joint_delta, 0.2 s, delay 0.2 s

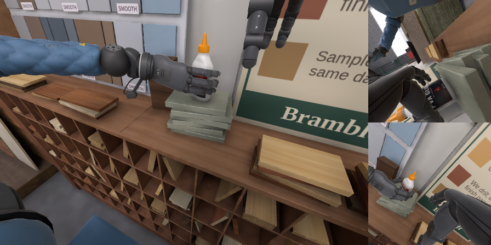R joints 140 7 -85 90 -78 96 -95, 363 50 299, 0 0 -100, 100 0 0, 96, tips 17 -13 122, 29 106 124, 6 107 125, -18 107 121. L joints -41 113 45 122 -2 15 23, 491 179 172, 89 -38 -26, 39 92 1, 86, tips 16 5 124, 28 -97 124, 6 -98 125, -17 -98 121. Torso joints 552. Camera 98 39 353, 70 33 -63, 43 -90 0

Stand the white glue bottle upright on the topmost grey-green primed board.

L723440324565425534597501t500500500i500500500m500500500r500500500
